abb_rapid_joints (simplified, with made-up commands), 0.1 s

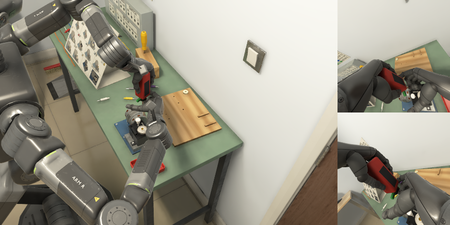R joints 51 66 -59 115 139 -29 11, 407 -105 227, -32 91 -26, 94 33 0, 60, tips 15 -4 125, 15 98 125, 6 44 74, -10 40 66, -22 39 59. L joints 116 -4 -94 91 80 -99 112, 429 -102 278, 0 0 -100, -94 -35 0, 36, tips 15 -20 124, 21 -70 125, 4 -71 125, -13 -68 122, -27 -67 109. Torso joints 286. Base. Camera 84 -839 992, 36 59 -72, 86 -50 3
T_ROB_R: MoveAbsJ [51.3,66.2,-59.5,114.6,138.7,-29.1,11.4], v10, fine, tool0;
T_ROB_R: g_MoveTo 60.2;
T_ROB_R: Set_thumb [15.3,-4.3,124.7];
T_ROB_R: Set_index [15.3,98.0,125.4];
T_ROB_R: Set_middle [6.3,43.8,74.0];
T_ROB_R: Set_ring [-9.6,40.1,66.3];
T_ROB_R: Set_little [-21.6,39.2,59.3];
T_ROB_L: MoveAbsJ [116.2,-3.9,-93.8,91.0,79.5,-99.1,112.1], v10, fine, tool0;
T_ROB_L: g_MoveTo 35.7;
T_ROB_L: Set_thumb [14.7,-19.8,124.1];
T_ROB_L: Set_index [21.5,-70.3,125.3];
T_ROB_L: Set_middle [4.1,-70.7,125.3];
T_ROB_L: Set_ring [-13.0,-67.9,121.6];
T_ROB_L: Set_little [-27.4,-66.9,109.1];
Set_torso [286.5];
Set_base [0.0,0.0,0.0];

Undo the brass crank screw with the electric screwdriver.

T_ROB_R: MoveAbsJ [51.3,65.8,-57.6,111.2,140.4,-32.7,10.0], v150, fine, tool0;
T_ROB_R: g_MoveTo 59.0;
T_ROB_R: Set_thumb [15.3,-4.4,124.7];
T_ROB_R: Set_index [15.2,95.9,125.7];
T_ROB_R: Set_middle [6.3,43.8,74.2];
T_ROB_R: Set_ring [-9.6,40.1,66.5];
T_ROB_R: Set_little [-21.4,39.3,59.1];
T_ROB_L: MoveAbsJ [116.3,-3.9,-93.8,91.0,79.5,-99.2,112.2], v20, fine, tool0;
T_ROB_L: g_MoveTo 21.2;
T_ROB_L: Set_thumb [16.7,-58.1,110.0];
T_ROB_L: Set_index [20.1,-48.2,118.2];
T_ROB_L: Set_middle [4.5,-58.1,121.0];
T_ROB_L: Set_ring [-12.0,-62.4,119.8];
T_ROB_L: Set_little [-27.3,-66.8,109.1];
Set_base [-0.1,0.2,0.0];
